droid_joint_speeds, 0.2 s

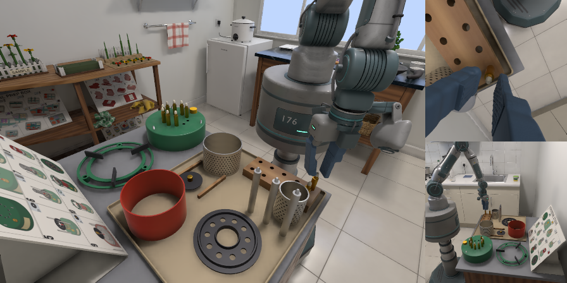R joints -14 34 129 0 17 -12, 430 101 97, 0 0 -100, -45 89 0, 22. Torso joints 272. Base. Camera 917 19 454, -75 -35 -56, -43 90 2

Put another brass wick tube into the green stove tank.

[0.00, 0.27, -0.03, 0.00, -0.24, 0.01, 0.76, 0.000, 0.000, 0.000, 0.00]
